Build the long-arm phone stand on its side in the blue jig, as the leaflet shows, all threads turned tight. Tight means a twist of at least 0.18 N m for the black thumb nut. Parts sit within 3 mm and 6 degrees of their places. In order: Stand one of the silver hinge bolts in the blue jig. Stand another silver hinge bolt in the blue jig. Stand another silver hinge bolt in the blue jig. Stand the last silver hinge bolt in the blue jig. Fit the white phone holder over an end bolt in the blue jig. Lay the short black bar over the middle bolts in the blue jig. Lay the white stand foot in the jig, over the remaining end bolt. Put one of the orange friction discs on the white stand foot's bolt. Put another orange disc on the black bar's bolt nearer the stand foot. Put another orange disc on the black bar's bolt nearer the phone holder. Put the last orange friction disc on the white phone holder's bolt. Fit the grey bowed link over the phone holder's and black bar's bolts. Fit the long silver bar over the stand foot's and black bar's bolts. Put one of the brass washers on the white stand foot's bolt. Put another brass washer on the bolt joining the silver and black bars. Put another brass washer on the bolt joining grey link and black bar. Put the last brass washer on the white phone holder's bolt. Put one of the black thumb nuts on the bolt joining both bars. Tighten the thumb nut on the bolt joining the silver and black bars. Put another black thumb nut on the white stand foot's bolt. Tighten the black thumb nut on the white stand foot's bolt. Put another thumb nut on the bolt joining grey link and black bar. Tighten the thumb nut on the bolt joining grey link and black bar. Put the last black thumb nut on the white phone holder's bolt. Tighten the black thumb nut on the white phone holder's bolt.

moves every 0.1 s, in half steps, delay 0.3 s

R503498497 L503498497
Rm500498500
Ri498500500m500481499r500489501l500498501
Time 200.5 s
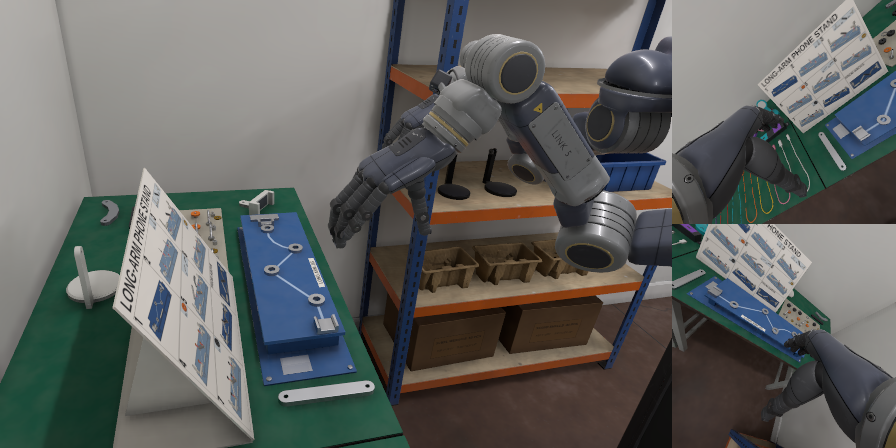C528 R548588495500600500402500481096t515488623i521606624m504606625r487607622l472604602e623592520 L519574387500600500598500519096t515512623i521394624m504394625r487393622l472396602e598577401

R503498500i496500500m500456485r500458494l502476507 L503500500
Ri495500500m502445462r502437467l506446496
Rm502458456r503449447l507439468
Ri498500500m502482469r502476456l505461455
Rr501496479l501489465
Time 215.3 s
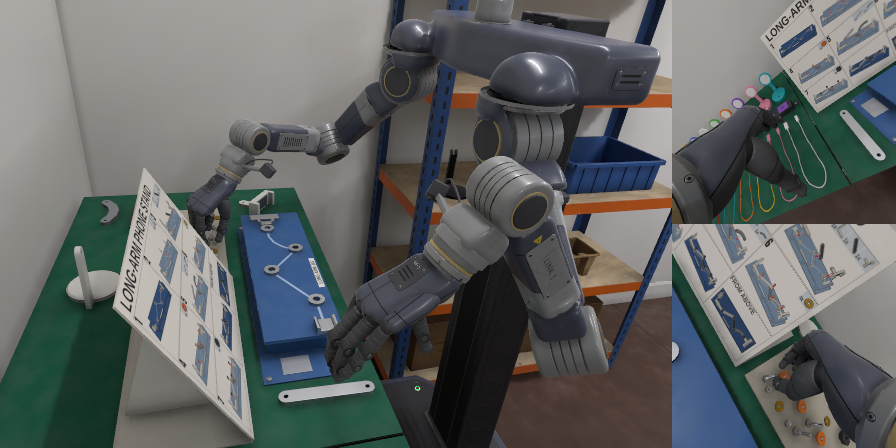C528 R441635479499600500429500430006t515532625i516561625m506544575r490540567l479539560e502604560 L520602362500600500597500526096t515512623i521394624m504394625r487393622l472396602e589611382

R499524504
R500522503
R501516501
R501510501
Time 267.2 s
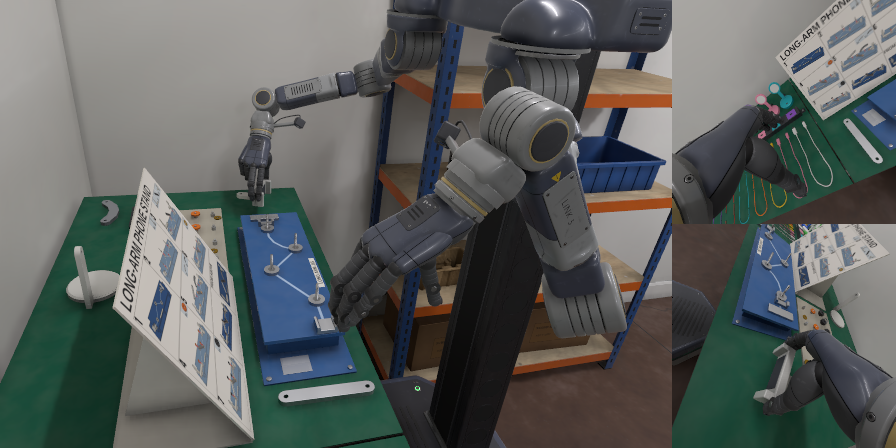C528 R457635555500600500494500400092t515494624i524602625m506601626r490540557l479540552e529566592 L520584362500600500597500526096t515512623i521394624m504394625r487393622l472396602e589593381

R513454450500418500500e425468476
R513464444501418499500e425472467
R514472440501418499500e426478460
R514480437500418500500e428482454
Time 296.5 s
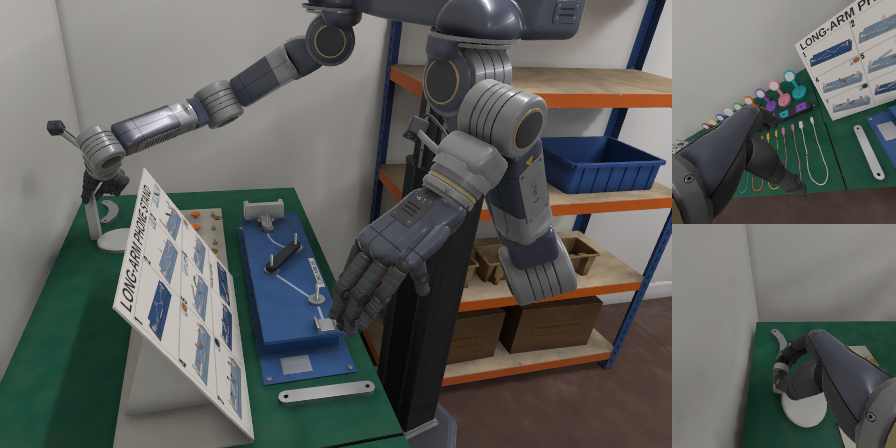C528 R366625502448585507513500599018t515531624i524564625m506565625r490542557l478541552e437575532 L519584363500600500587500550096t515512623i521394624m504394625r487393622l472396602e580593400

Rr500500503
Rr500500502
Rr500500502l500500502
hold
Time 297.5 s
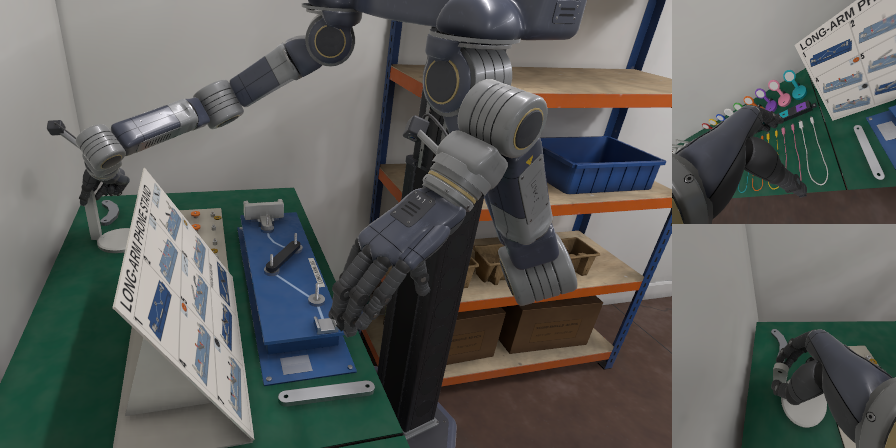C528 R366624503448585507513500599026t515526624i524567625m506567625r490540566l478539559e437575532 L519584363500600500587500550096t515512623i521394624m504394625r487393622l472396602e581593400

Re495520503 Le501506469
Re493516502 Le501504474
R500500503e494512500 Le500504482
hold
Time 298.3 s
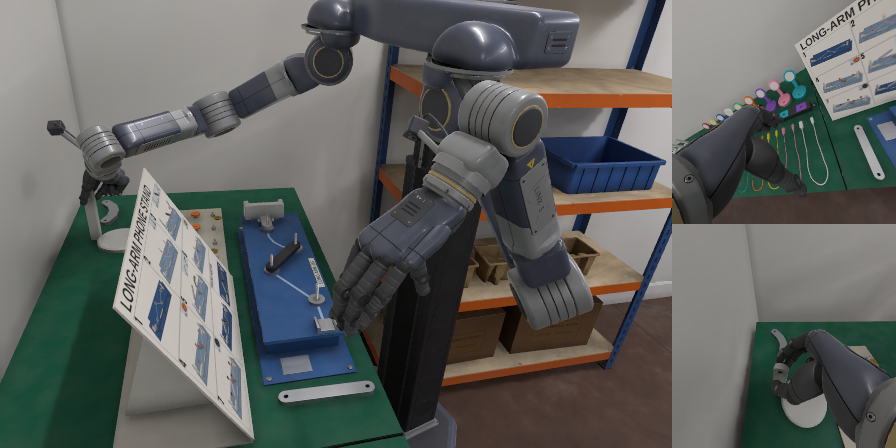C528 R366624503448585507513500599026t515526624i524567625m506567625r490540566l478539560e435581534 L519583363500600500587500550096t515512623i521394624m504394625r487393622l472396602e582596391

R513482501
R523464499
R527456500500496503500
R524458500502490507500t500496500i500505500m500505500
R514464505501476514500t500491500i500509500m500509500
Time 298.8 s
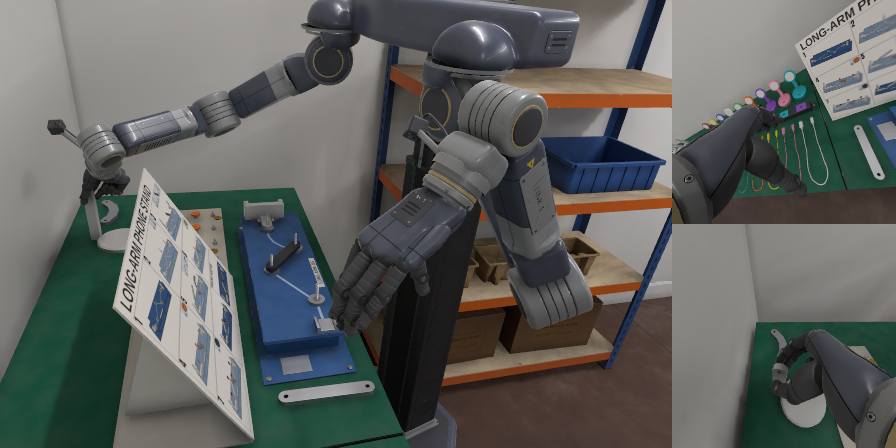C528 R368622502448585506512500599026t515526624i524567625m506567625r490540566l478539560e435581535 L519584363500600500587500550096t515512623i521394624m504394625r487393622l472396602e582596391

R504470514498462523500e520504574
R496480531496448531500m500505500e541506610
R492492544494440537500e571510634
R492510544489440536500e593512629
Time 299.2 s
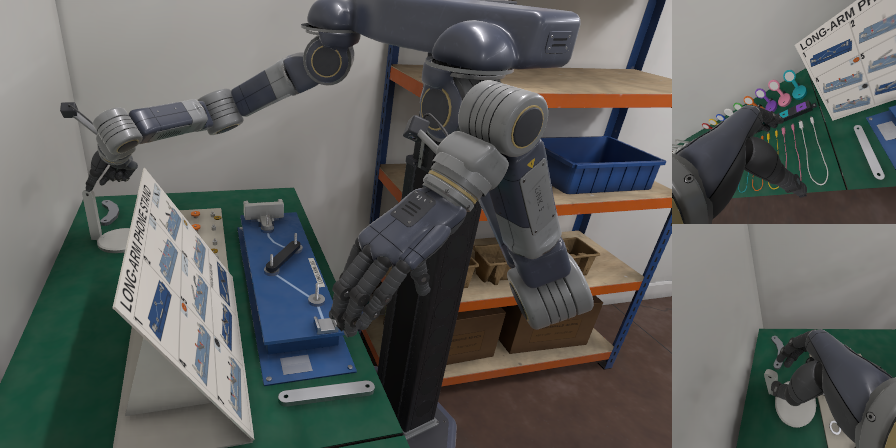C528 R371613502440580499499500600038t515521624i524573625m506573625r490540566l478539560e437582546 L519584363500600500587500550096t515512623i521394624m504394625r487393622l472396602e582596391

R494526537486442533500e605510613
R493534529482444529500e603504592
R493538523480446525500
R491538522480448522500
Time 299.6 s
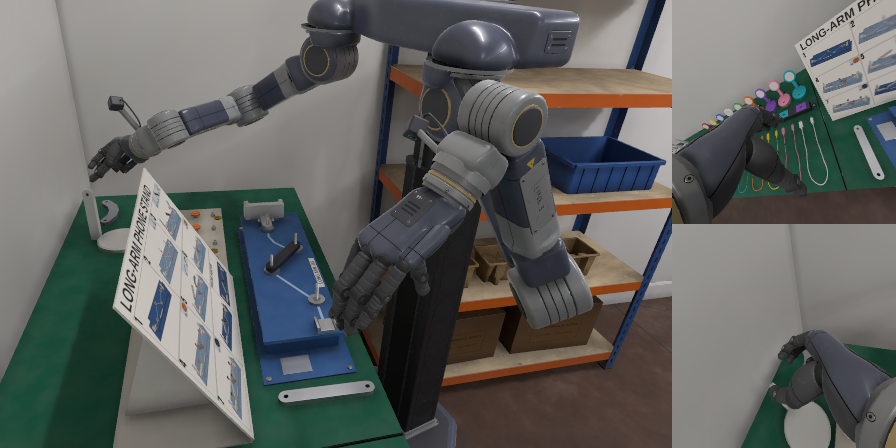C528 R369612510429561465456500590044t515517624i524576625m506576625r490540566l478539560e456584574 L519583364500600500587500550096t515512623i521394624m504394625r487393622l472396602e582596391

R494536519480452520500 L501500501
R497536516478456515500
R494536516481460512500
R492540515479458511500e528572433
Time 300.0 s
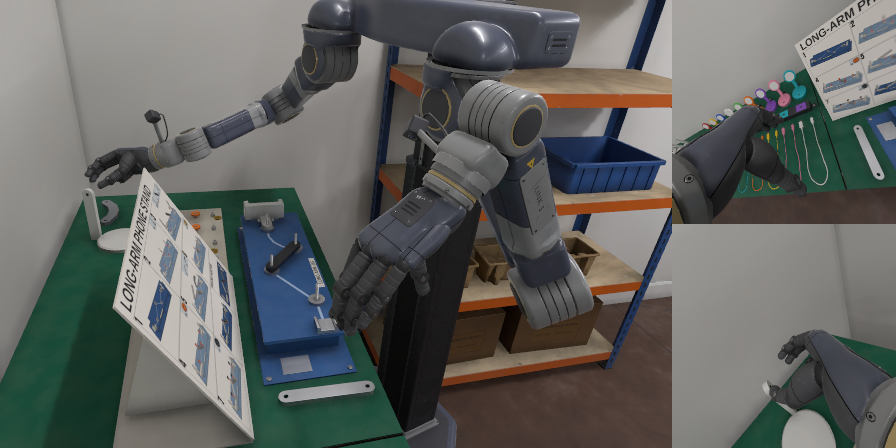C528 R367620513441541431424500565044t515517624i524576625m506576625r490540566l478539560e476588583 L519584363500600500587500550096t515512623i521394624m504394625r487393622l472396602e582596391

R494544513475456510500e482536449
R493538510472456510500
R495532509475458507500
R497524506479466505500
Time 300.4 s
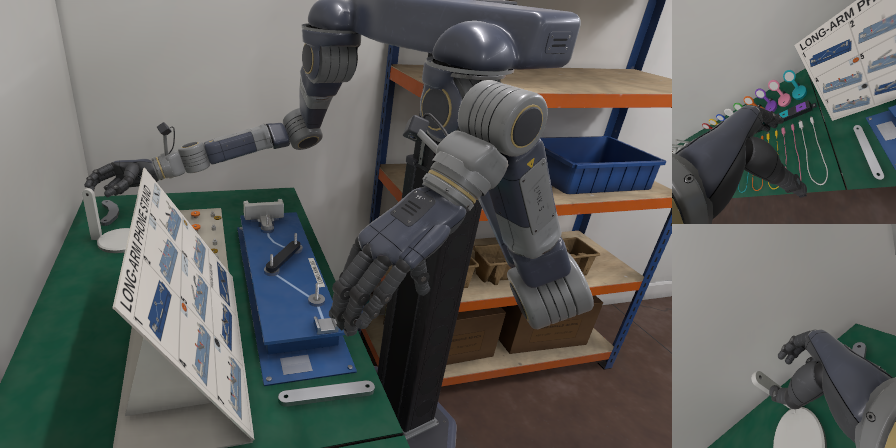C528 R367626515461526412409500541044t515517624i524576625m506576625r490540566l478539560e483601574 L519584364500600500587500550096t515512623i521394624m504394625r487393622l472396602e582596391

R500512503487482502500
hold
R504498501500498500500
hold
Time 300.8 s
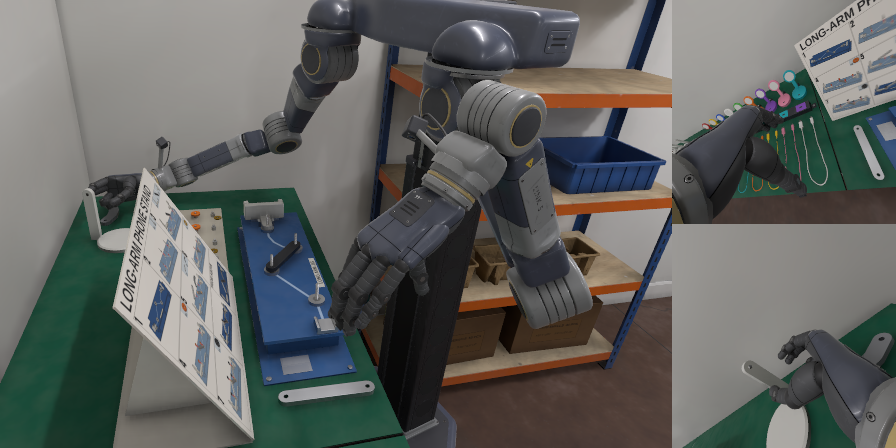C528 R366634516490506401400500510044t515517624i524576625m506576625r490540566l478539560e467600565 L519584364500600500587500550096t515512623i521394624m504394625r487393622l472396602e582596391

hold
R498502482
R498502463
R499500459
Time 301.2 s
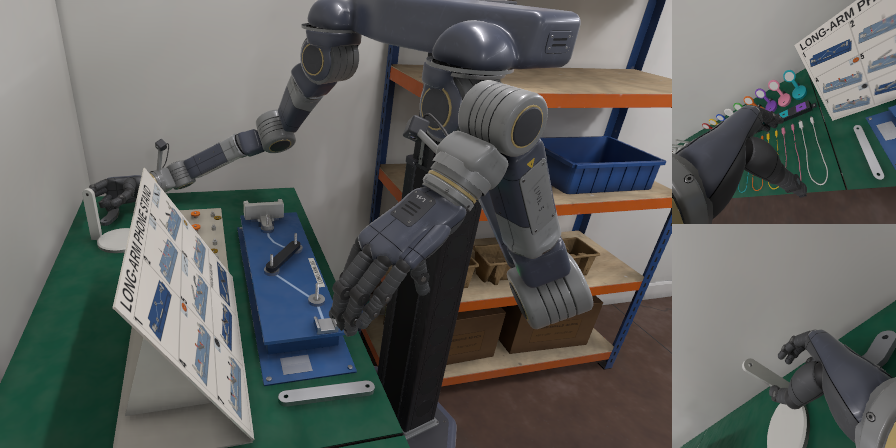C528 R367633516492505400400500508044t515517624i524576625m506576625r490540566l478539560e466599565 L519584364500600500587500550096t515512623i521394624m504394625r487393622l472396602e582596391

R498500466
R500500473
R500500482
R499500489
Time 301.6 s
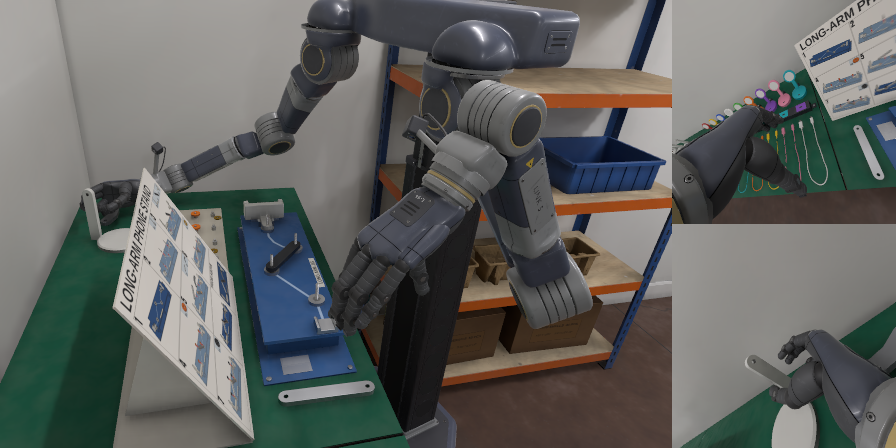C528 R366634509492505400400500508044t515517624i524576625m506576625r490540566l478539560e465601563 L519584363500600500587500550096t515512623i521394624m504394625r487393622l472396602e582596391

R500500494
hold
R503498500
Rt500505500i500495500m500495500
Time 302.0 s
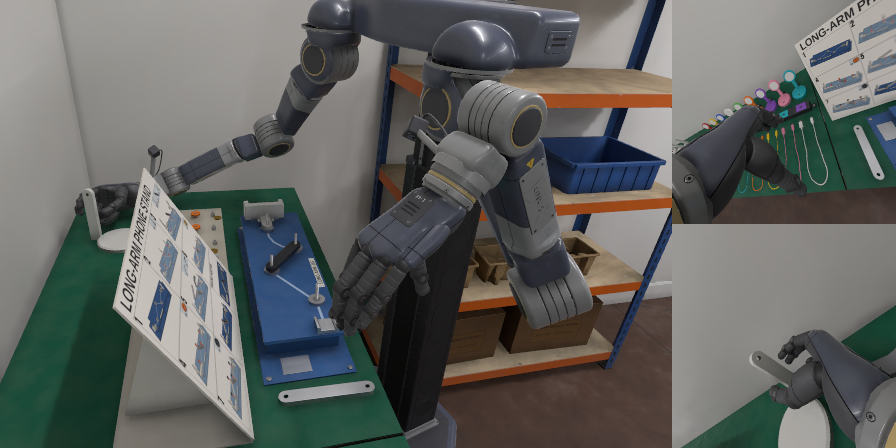C528 R366634505492505400400500508044t515517624i524576625m506576625r490540566l478539560e465601561 L519584364500600500587500550096t515512623i521394624m504394625r487393622l472396602e582596391

hold
Rt500505500i500495500m500495500
Rt500504500i500495500m500495500
Rt500503500i500495500m500495500
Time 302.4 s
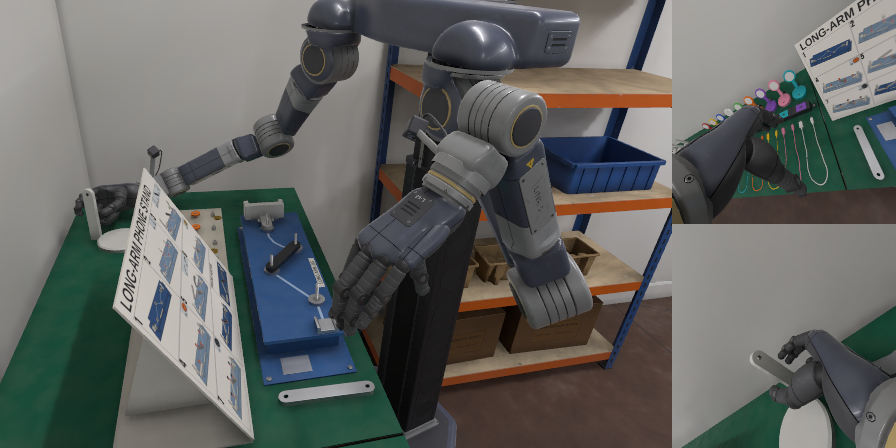C528 R366634505492505400400500508039t515519624i524574625m506574625r490540566l478539560e465601561 L519584364500600500587500550096t515512623i521394624m504394625r487393622l472396602e582596391

Rt500503500i500495500m500495500
Rt500503500i500495500m500495500
Rt500504500i500495500m500495500
Rt500504500i500495500m500495500
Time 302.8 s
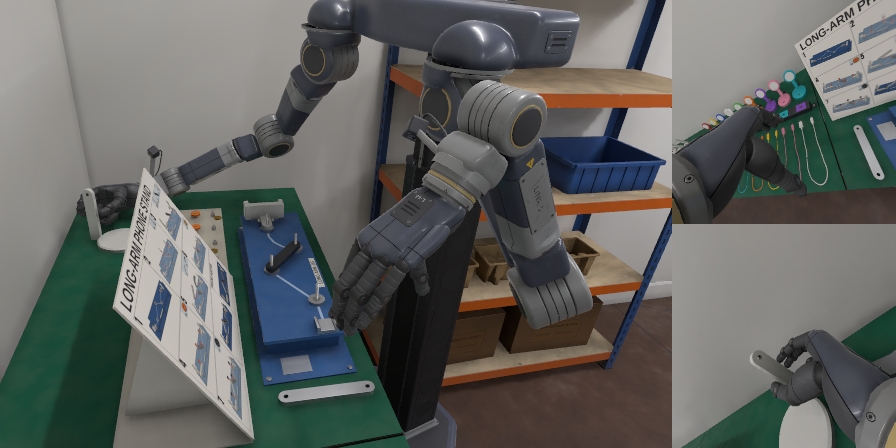C528 R366634505492505400400500508028t515524624i524567625m506567625r490540566l478539560e465601561 L519584363500600500587500550096t515512623i521394624m504394625r487393622l472396602e582596391

Rt500501500m500497500
Rt501512497i499494498m500494497r500500499l501500499
Rt502525492i498489496m499489495r500500497l501500497
Rt504534486i497484494m499485492
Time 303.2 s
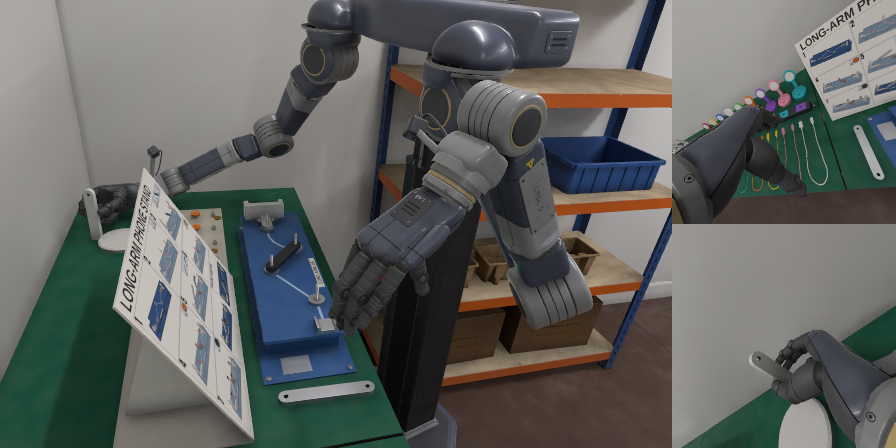C528 R366634505492505400400500508022t515526625i524562626m506563626r490540566l478539560e465601561 L519584364500600500587500550096t515512623i521394624m504394625r487393622l472396602e582596391

Ri497485494r500500497l501500497
Rt504534486i497483493m499483492r500500497l500500498
Rl500500498
Rt504533486r500500497l500500498
hold
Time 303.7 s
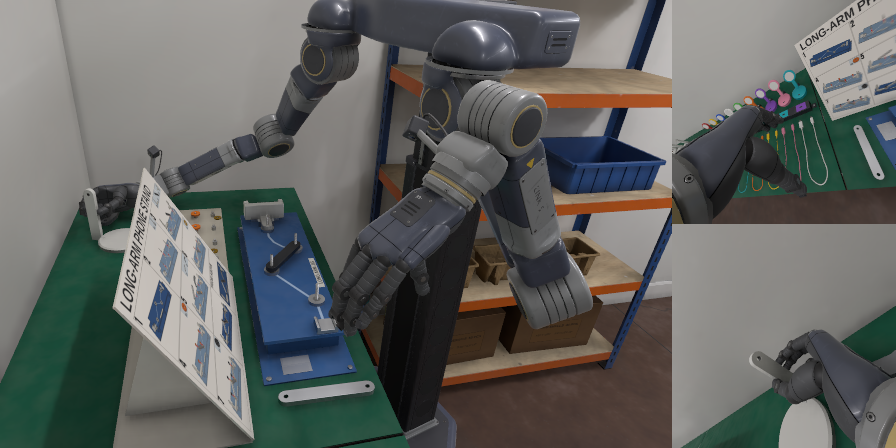C528 R366634504492505400400500508018t515529624i524562625m507562625r490540563l479539557e465601561 L519584363500600500587500550096t515512623i521394624m504394625r487393622l472396602e582596391

Ri497483494r500501497l500501498
R501494501
R503484500
R503472500r499501498l500501498
R501462501
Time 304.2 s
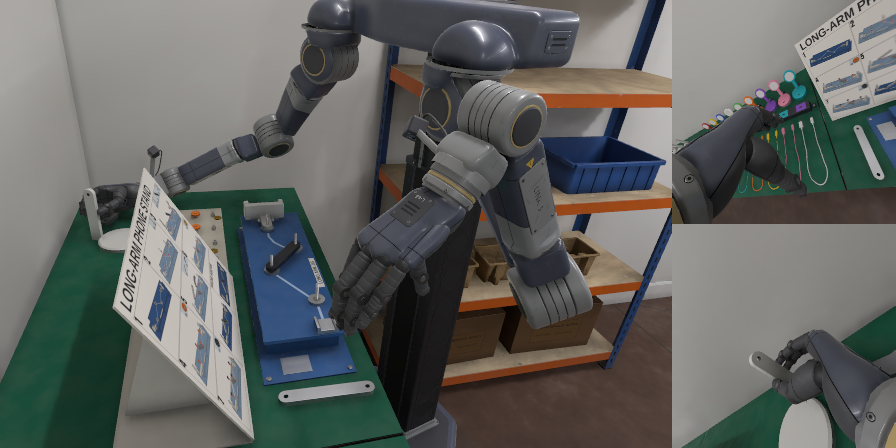C528 R366634505492505400400500508018t515529624i524561625m507562625r490540559l479540554e465601561 L519584364500600500587500550096t515512623i521394624m504394625r487393622l472396602e582596391

R507458501503494500500
R518458500508482500500t508533486r500501499l500501499
R535460499514470499500
R552466499518460500500
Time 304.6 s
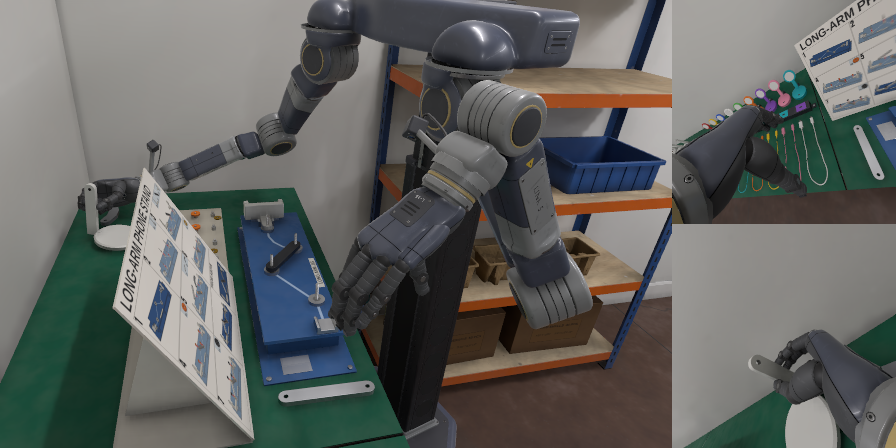C528 R366628504492506400400500508018t512529624i525560625m507563626r490542557l478541551e467600566 L519584364500600500587500550096t515512623i521394624m504394625r487393622l472396602e582596391

R569472498521454503500
R579476496524448506500t509534486r500501500
R587478492526444510500
R593478486526440513500
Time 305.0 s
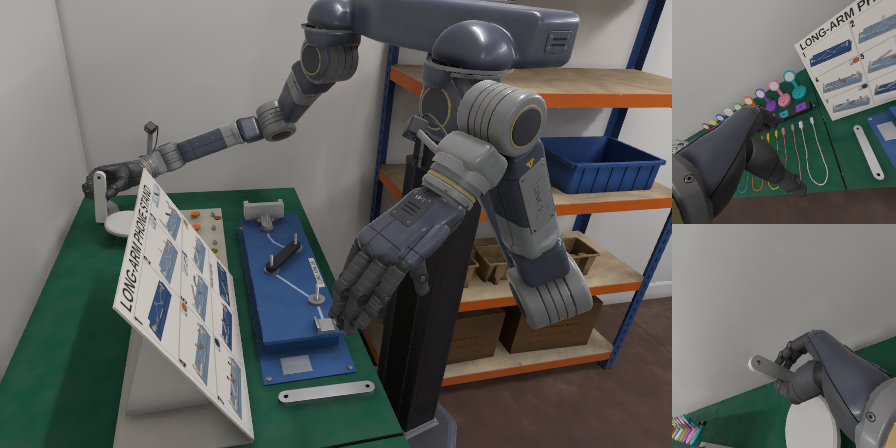C528 R374622504513515402401500487018t512529624i525560625m507562626r490542556l478542551e465592573 L519584364500600500587500550096t515512623i521394624m504394625r487393622l472396602e582596391

R597480482526438516500
R599482479525436520500
R602484473521436522500t509534485
R602486468520436523500
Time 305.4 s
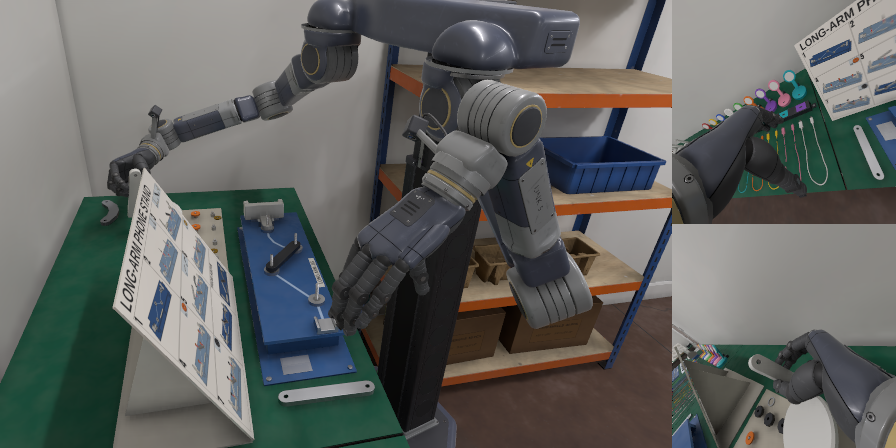C528 R394618503548536420414500448018t513529624i525560625m507562626r490543556l478542551e462581581 L519584364500600500587500550096t515512623i521394624m504394625r487393622l472396602e582596391

R600486463517436526500
R600488461513438528500
R600490455509438529500
R599492452506438529500
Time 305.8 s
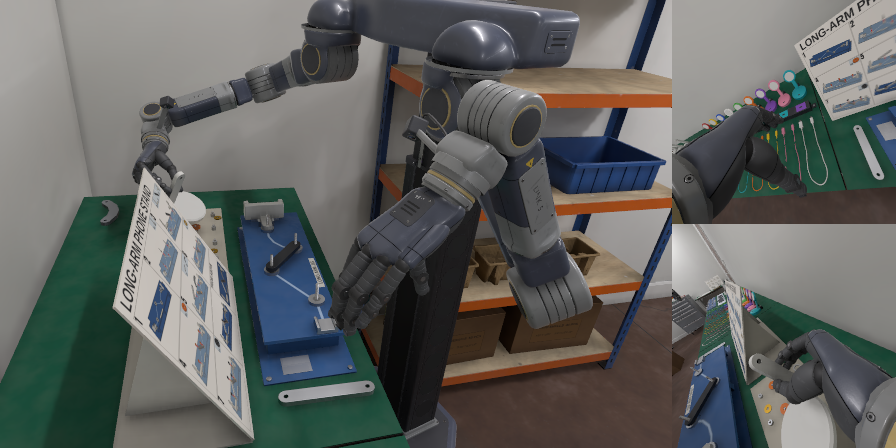C528 R420616498572559463454501411018t514529624i525560625m507562626r490543556l478542551e455568583 L519584364500600500587500550096t515512623i521394624m504394625r487393622l472396602e582596391

R598492448502438531500e455482463
R596494444499438531500e451488450
R594496440495440530500
R593496435490440529500
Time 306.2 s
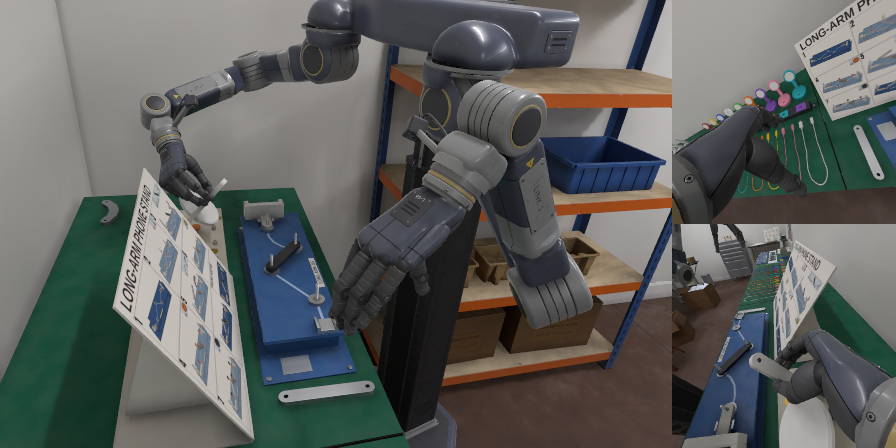C528 R442615490565576502500502400018t514528624i525561625m507562626r490543556l478542551e446562577 L519584364500600500587500550096t515512623i521394624m504394625r487393622l472396602e582596391

R588498434487440529500
R586498432484440526500
R584500430481438524500
R580502429477438522500e468506374
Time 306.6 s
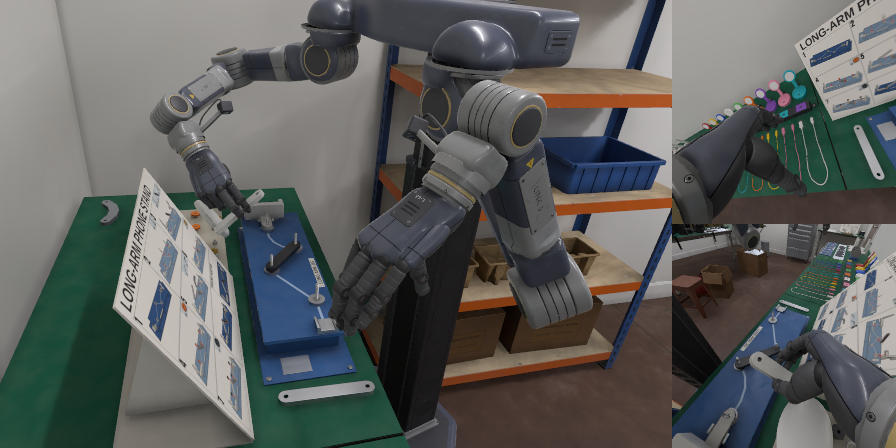C528 R461615477539589522546502411018t515528624i525561625m507562625r490543556l478542551e434559560 L519584363500600500587500550096t515512623i521394624m504394625r487393622l472396602e582596391

R575504428474440520500e482510374
R572506425474440517500e493508373
R567508426472442513500
R560510430472446510500
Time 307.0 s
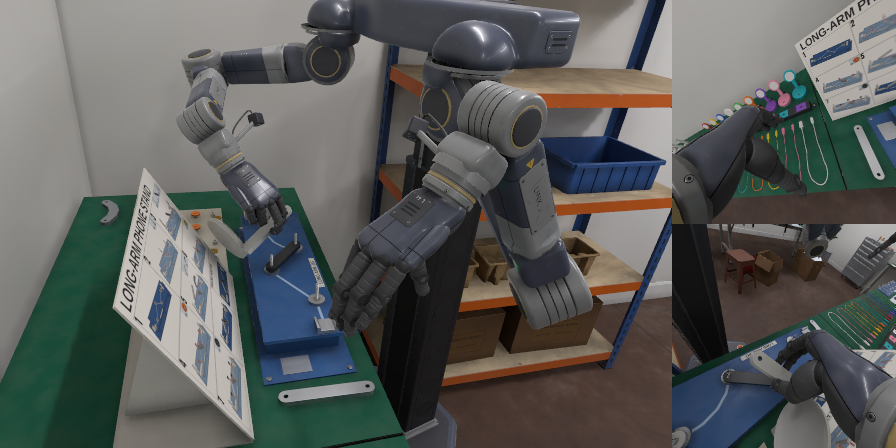C528 R478616461511597520582503443018t516528624i525561625m507561625r490543556l478542551e426560532 L519584363500600500587500550096t515512623i521394624m504394625r487393622l472396602e582596391

R550510438475450507500
R544510445476454503500
R537512453477460501500
R530514457480466501500
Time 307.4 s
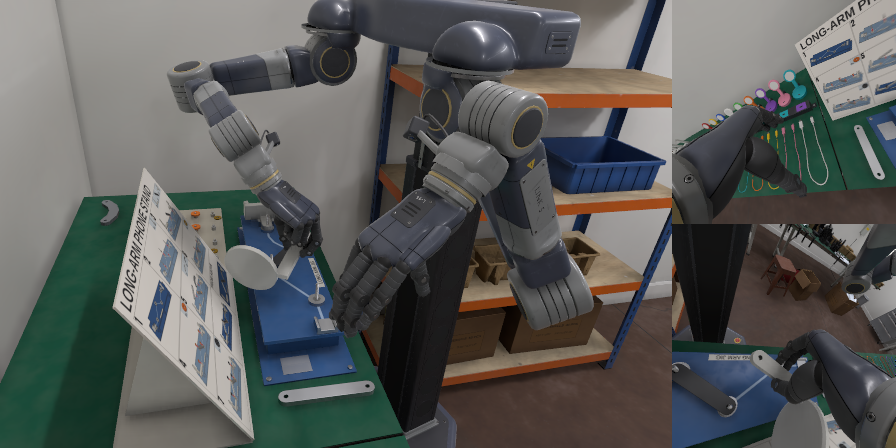C528 R490618445497600504597503478018t517528624i525561625m507561625r490543556l478542551e428561513 L519584363500600500587500550096t515512623i521394624m504394625r487393622l472396602e582596391

R524514465483470501500
R518516474487476499500
R512516484490482499500
R507514493490486499500
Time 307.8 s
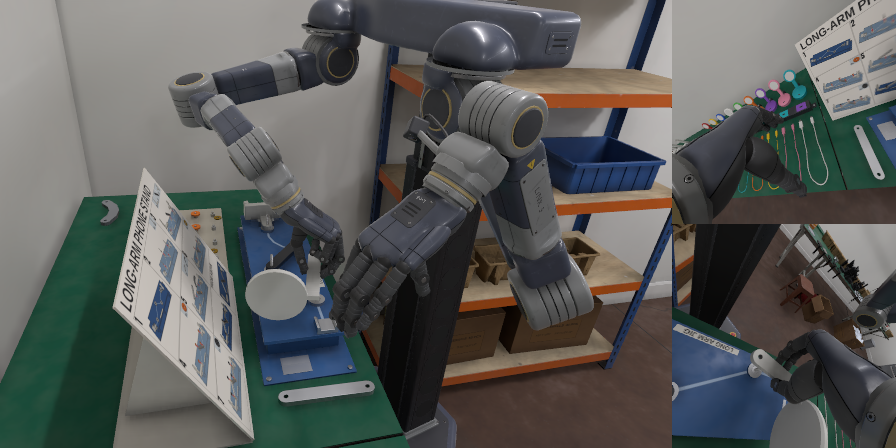C528 R500622431498599486599504512018t518528624i525561625m507561625r490543556l478542551e435565496 L519584363500600500587500550096t515512623i521394624m504394625r487393622l472396602e582596391

R504508498493492499500
hold
Rt503535485i496482493m499486493
R500498503499500501500
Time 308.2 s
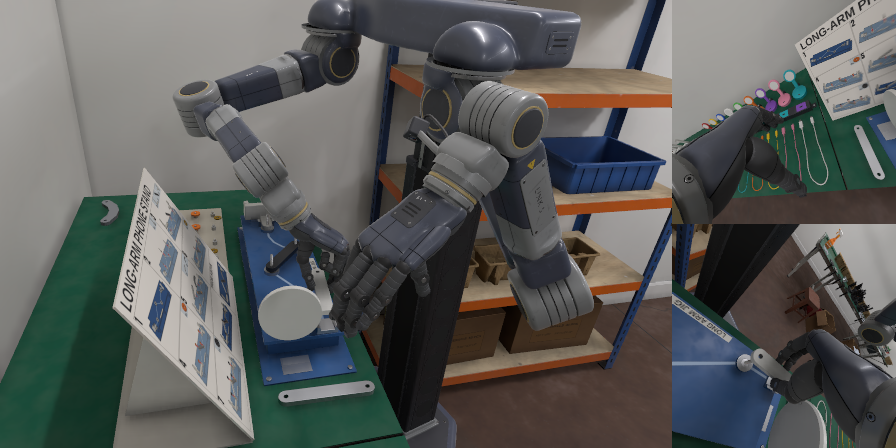C528 R502625428501598479597504524018t518528624i525561626m507560625r490543556l478542551e437567493 L519584363500600500587500550096t515512623i521394624m504394625r487393622l472396602e582596391

hold
R501500501501500501500t502534485
R503502500504500501500
R506502500504500501500
